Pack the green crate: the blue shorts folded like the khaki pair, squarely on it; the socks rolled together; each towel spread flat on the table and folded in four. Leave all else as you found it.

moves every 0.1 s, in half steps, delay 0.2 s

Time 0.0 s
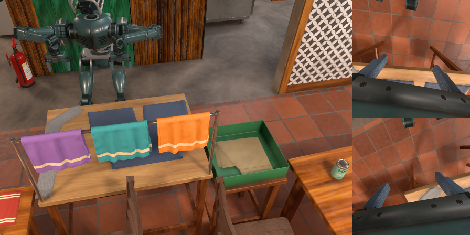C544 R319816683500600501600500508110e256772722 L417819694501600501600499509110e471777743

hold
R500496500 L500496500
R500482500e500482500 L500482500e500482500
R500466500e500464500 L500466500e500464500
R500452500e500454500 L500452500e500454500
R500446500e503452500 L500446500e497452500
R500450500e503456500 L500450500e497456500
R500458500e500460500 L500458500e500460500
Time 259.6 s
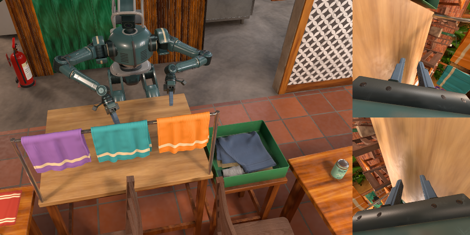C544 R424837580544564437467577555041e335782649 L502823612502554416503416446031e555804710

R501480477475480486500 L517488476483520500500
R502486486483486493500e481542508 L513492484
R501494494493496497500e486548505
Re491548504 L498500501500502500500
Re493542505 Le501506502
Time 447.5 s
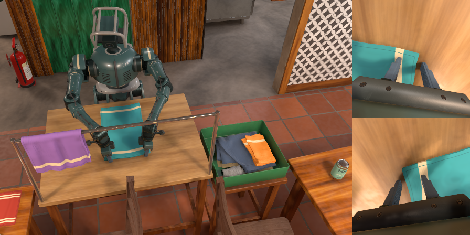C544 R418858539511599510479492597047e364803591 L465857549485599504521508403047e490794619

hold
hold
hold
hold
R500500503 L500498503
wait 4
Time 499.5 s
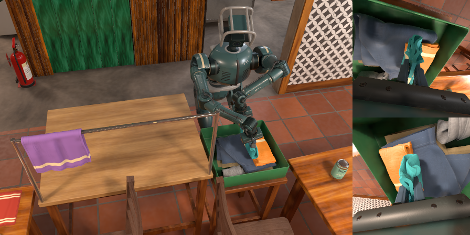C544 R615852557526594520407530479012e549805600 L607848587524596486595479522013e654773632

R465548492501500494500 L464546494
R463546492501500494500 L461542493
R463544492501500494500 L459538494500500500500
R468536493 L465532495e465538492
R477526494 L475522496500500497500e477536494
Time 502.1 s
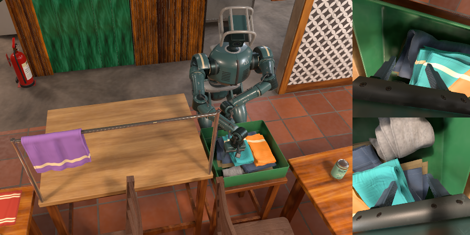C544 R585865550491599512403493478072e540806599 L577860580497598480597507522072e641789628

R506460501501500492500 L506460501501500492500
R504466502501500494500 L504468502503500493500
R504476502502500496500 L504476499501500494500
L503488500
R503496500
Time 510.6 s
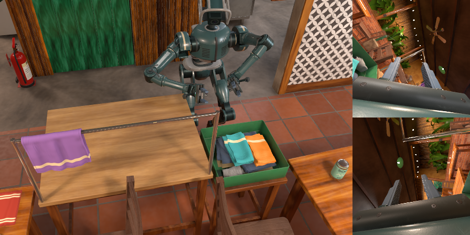C544 R550804609531456416503589455050e465823686 L595803623495469405446421529051e645770704

B501498500
B501494500
B500491500
B500488500
B500486499
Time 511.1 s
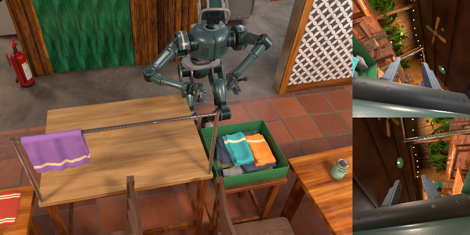C544 R548804609531456416503589455050e463823686 L593803623495469405446421529051e643770705

B500483499
B500480499
B501477499
B501475499
B501473499
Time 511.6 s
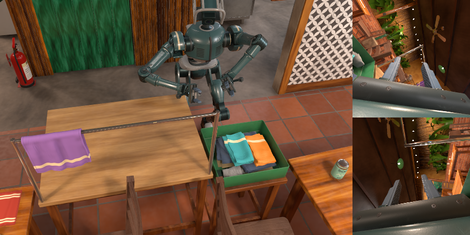C544 R539804607531456416503589455050e453823684 L583803620494469405446421529051e634770702

B500471499
B501469499
B501467499
B501465499
B501464498
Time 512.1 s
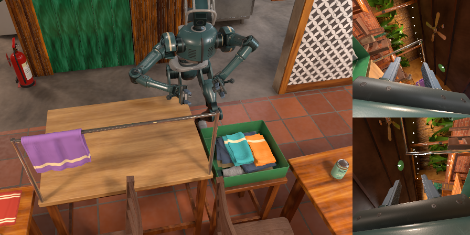C544 R523804603531456415502589455050e438823681 L568803616494469405446421529051e618770698

B501462498
B501461498
B501460499
B501460499
B501459498
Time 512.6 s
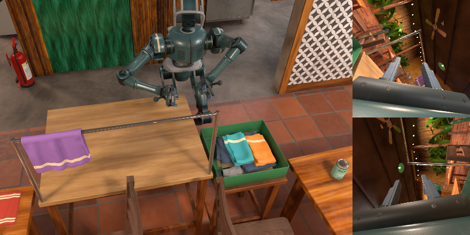C544 R503804598530456415502589455050e418823676 L548803611493469405446421530051e599770692

B501459498
B501458498
B501459499
B502459498
B502459498
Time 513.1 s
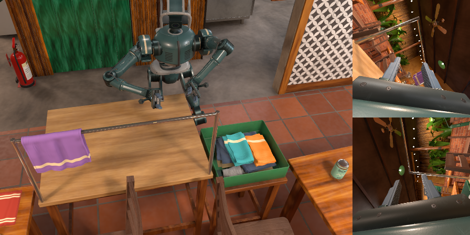C544 R481804592530456415502589455050e397823671 L526803605493469405447421530051e578770686

B501459498
B501460499
B501462499
R500500500498500501500 B501463499
B501465498
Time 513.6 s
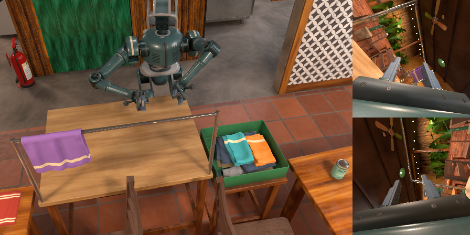C544 R460804587529456415502589455050e376823666 L505803600492469405447421530051e557770680

B501466498
B501468499
B501469499
B501472499
B501474499
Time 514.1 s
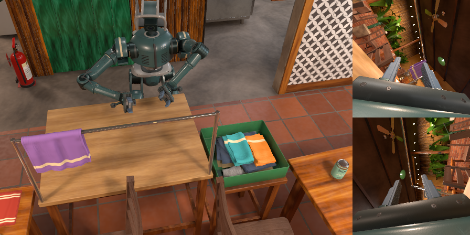C544 R442804583529456415501589454050e359823663 L487803595492469405447421530051e540770676

B500477499
B500479499
B500481499
B501484499
B501487499
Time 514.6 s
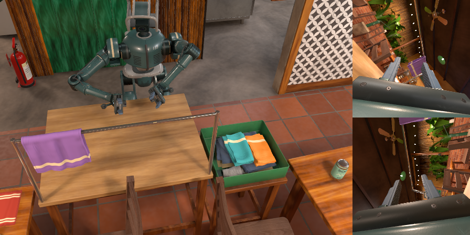C544 R430804580529456415501589454050e347823661 L475803592491469405447421531051e528770673

B500490500
B500492500
B500495500
hold
B503496500
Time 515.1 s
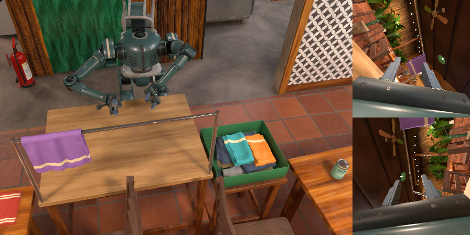C544 R424804579529456415501589454050e342823659 L470803591491469405447421531051e523770671

B507491499
B511484498
B515478497
B518473496
R499502498 B521469496
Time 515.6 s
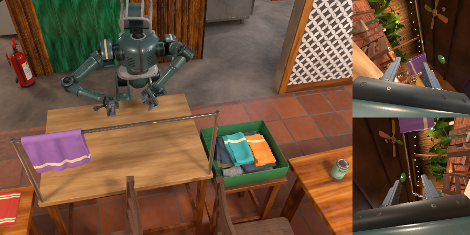C544 R419804574528456415501589454050e337823655 L464803586491469405447421531051e518770666

B524466496
B525464495
B525463495
B525463495
B524465496
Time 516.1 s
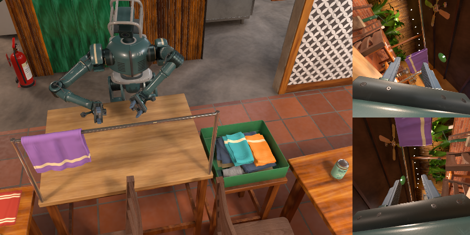C544 R401804559527456414500589454050e320823641 L447803570489469406448421532051e501770649

B522468496
B519472496
B516477497
B512483498
B508489499
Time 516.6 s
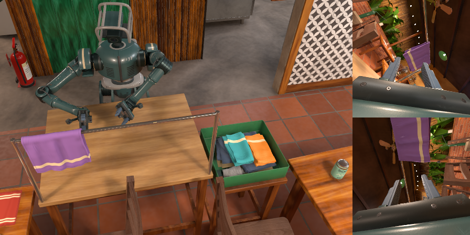C544 R385804546526456414499589454050e306823629 L431803556488469406448421533051e487770634

hold
B501499500
B500499500
B501498499
B502497499
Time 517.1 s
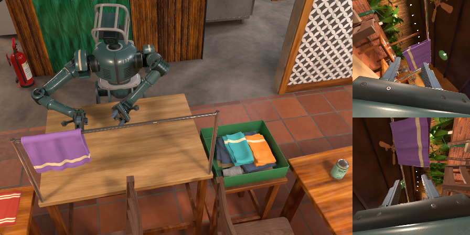C544 R383804543526456414499589454050e303823626 L428803554488469406448421533051e484770632

B503497499
B503496500
B503495500
B504494500
B505493499
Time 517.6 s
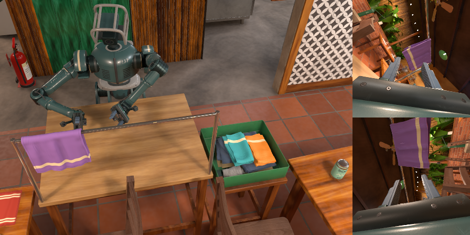C544 R381804542525456414499589454050e301823625 L426803552488469406448421533051e482770630

B505493499
B505493499
B505492499
B506492499
B506491499
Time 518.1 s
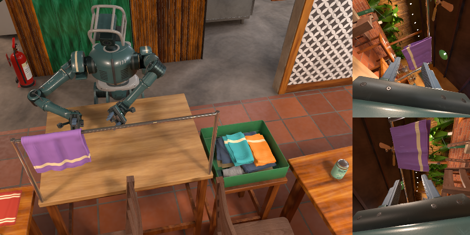C544 R377804539525456414499589454050e298823622 L423803549487469406449421533051e479770626

B506491499
B506491499
B506491498
B506491498
B506491499
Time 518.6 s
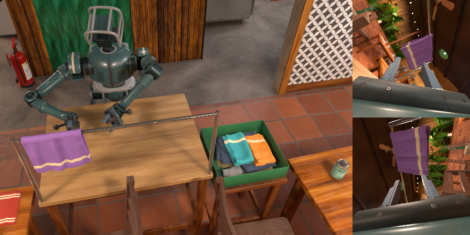C544 R372804535525456414499589454050e293823619 L418803545487469406449421533051e474770622

B507491499
B507491499
B506491499
B506491499
B505492499
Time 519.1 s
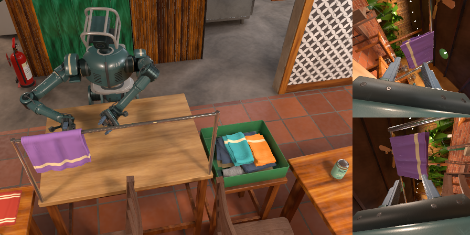C544 R367804531524456414499589454050e289823615 L413803540486469406449421533051e470770618

B505492499
B505493499
B505493499
B505494499
B504494499
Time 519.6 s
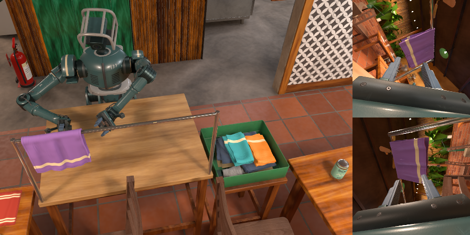C544 R363804528524456413498589454050e285823612 L409803537486469406449421534051e466770614

B503495499
B503496500
B502497500
B502497500
hold
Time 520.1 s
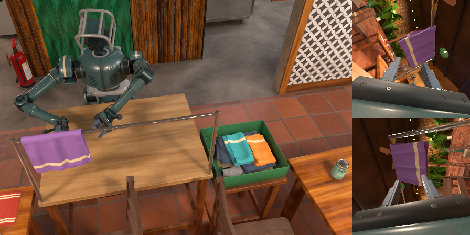C544 R361804526524456413498589454050e283823611 L407803535486469406449421534051e464770612

hold
hold
hold
hold
hold
hold
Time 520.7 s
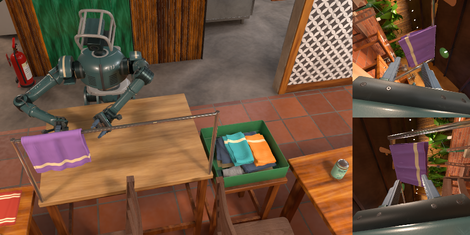C544 R360804525524456413498589454050e282823610 L406803535486469406449421534051e463770612

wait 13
R499496481 L496500481e507514495
R497494458 L491498460e512532489
R497490429 L489498435500502500500e515554482
R497486412502500499500 L486498420e511566480
R497484405 L486498410500502497500
R496484403502498499500 L483496409500504497500e476548483
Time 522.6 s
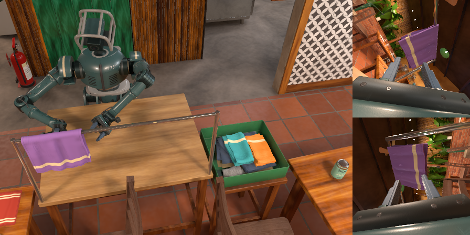C544 R360803515524456414498589454050e287822605 L404802525485469406449421534051e465780609

R494486404 L480494412e466550482
R495486406502500499500 L483498412e456548486
R497488422 L486500427502502499500e450534488
R497490443502500499500 L489498449
R497496471 L493498473500502500500
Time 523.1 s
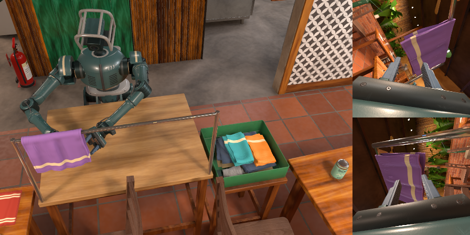C544 R359799490524456413500589455050e301820596 L401801502483469406449421535051e456792604

hold
R499500498
hold
hold
hold
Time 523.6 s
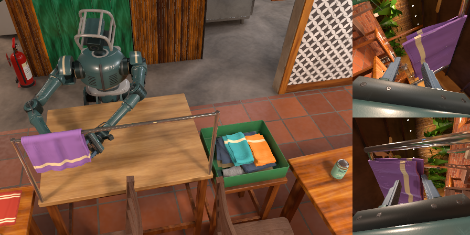C544 R359798485524456413500589455050e304819595 L400801497482469406449421535051e453794604

hold
R502500499
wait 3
R499500496 L497500492
R499500491 L496500483
R500500486 L494498475
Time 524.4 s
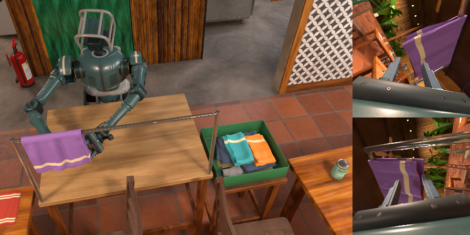C544 R359798484524457413500589455050e304819594 L400801496482469406449421535051e452794604

R502498482 L495496469500502500500
R502496479 L497494468
R500494476 L500494466
R502492474 L502490467
R501486477 L502486472
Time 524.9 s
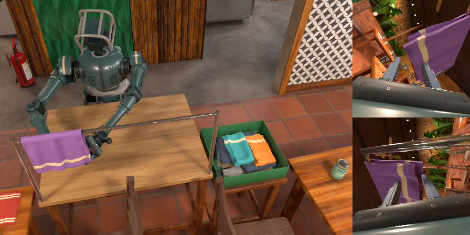C544 R359797479524456413500589455050e309818592 L399800488481469407450421536051e444799603

R502478486 L503476483
R499470496 L501470494
R501474502 L500470500
R500482503 L500480503
R500490500 L501490502
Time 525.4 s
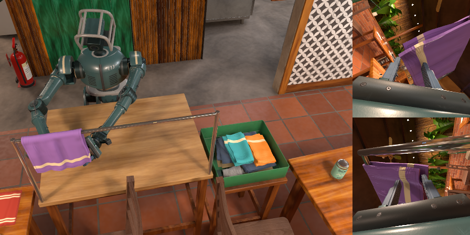C544 R359791476524456413500589455050e312815591 L399794484481469407450421536051e439800604

L503496500500500500497
L500500500500500500509
hold
hold
hold
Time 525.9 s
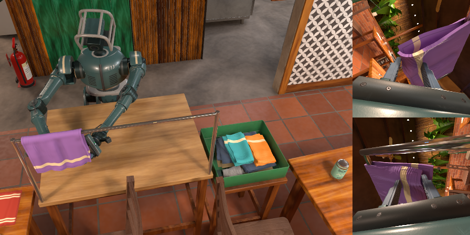C544 R359790476524457413500589455050e312814591 L399793485481469407450421536050e440799604

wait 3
R500500500499498498490 L500500500500500500490
hold
R500500500500500500500
hold
hold
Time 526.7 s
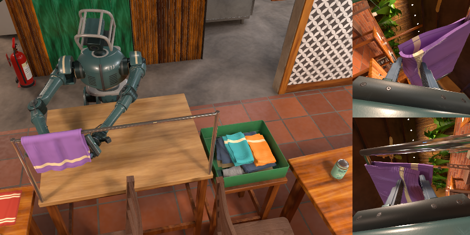C544 R359790476524456413501589455040e312814591 L399793485481469407450421536040e440799604

hold
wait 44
R500500500500500500490 L500500500500500500490
hold
hold
hold
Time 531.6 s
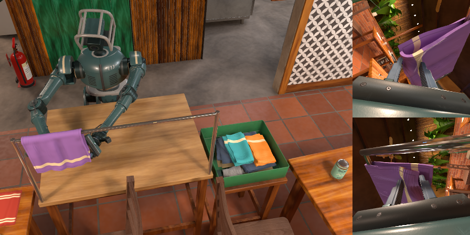C544 R359790476524456413501589455030e312815591 L399793485481469407450421536033e440799604

hold
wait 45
R500500500500500500490 L500500500500500500490
hold
hold
hold
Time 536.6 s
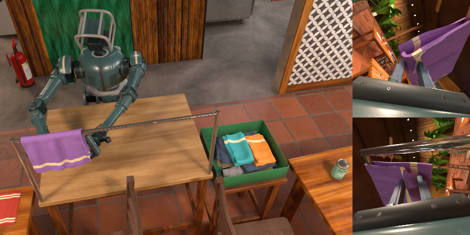C544 R359790476524456413501589455022e312814591 L399793485481469407450421536025e440799604

R500500500500500500490 L500500500500500500490
R500500500500500500490 L500500500500500500490
hold
R500500500500500500503
R500500500500500500497 L500500500500500500497
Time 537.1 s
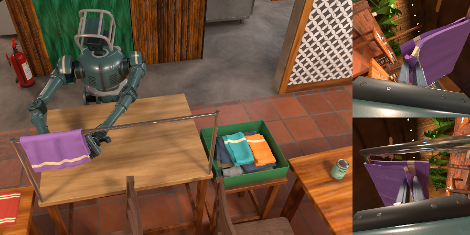C544 R359790476524456413501589455010e312815591 L399793485481469407450421536011e440799604

L500500500500500500497
hold
hold
hold
hold
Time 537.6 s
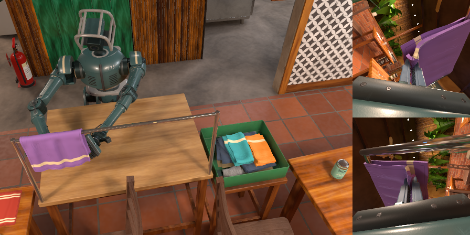C544 R359790476524456413501589455006e312815591 L399792485481469407450421536007e440799604

hold
hold
hold
hold
hold
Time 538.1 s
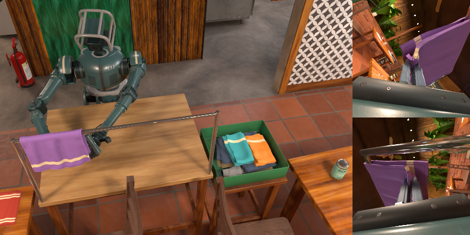C544 R359790476524456413501589455006e312815591 L399792485481469407450421536007e440799604

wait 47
R498498514503500500500 L498498514504500502500
R493496529 L496494532506498505500
R488488545506502501500e443496523 L495484552509498509500
R487484555508502501500 L491480565511500512500
R487476562511502502500 L490472570512502514500
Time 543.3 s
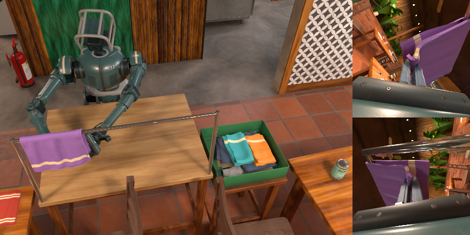C544 R359790480524458413500590456006e305815593 L398792489483472406452419533007e448792604

R489472564512502499500 L488468570512502514500
R488464560513502498500 L487462565510502515495
R488460557513500498500 L486456561511504516500
R488454552513500498500 L489448554511506516500
R490452548513500498500e466448524 L489444551511506516500e519476509
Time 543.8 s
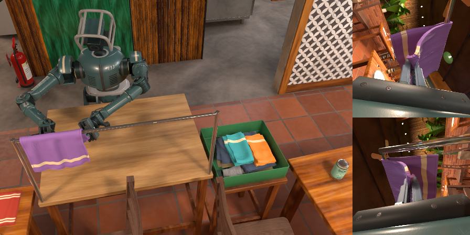C544 R355782496522467408500594466006e290807601 L395784507484479404463411526004e461780608

R492446545513500498500 L490440546511504519500e517456520
R491442540513500498500 L493436542511504519500
R493436532513500498500 L492430535511506519500
R494436523516502499500 L496432525511506519500
R497434517516500499500 L497428517509504520500
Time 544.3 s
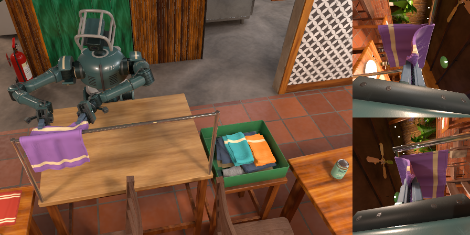C544 R352768508522477405501597477006e283794606 L392768520482486403479404518004e466769613

R497432517513500498500 L498428514509504520500e498466518
R497442509510500498500 L497440509510504518500
R501458504509500499500 L499454506506504513500
R500480500 L500476500
R500494500
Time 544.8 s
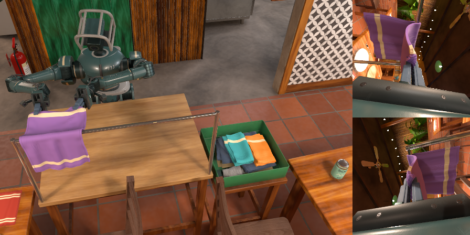C544 R352752512521488403502599488006e284783608 L391751524480491402496401510004e466762617

hold
L500500500
L500500500501500502500
R500500500
hold
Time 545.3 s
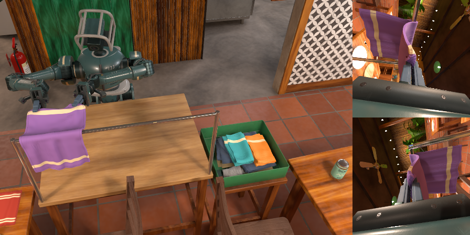C544 R352750512521489403502599490006e284783608 L391749524480491402497401510004e465762617

hold
hold
R500500500500500500504
hold
R500500500500500500495
R500500500500500500495
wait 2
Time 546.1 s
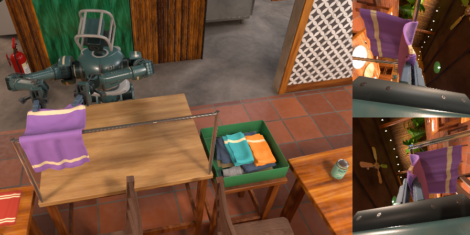C544 R352750512521489403502599490005e284783608 L391749524480491402497400510004e465762617

hold
hold
R500500500500500500490
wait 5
R500482510503500500500 L502482506503500500500
R498460521507498500500 L504460512506500501500
R497430534511496502500 L506432523509500503500
